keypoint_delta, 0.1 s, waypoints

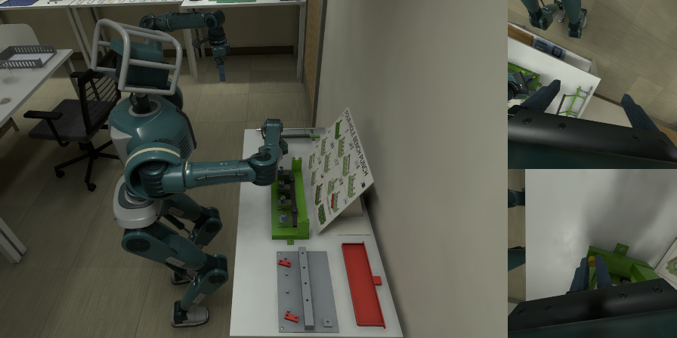R 41 960 1059, 0 100 0, 88 0 48, 13. L -162 651 1318, 0 100 0, -19 0 98, 110. Base. Camera 1007, -3 67 74, 100 4 0

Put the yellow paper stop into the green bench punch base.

R500503500504500501496500497 L500500500 B500500500
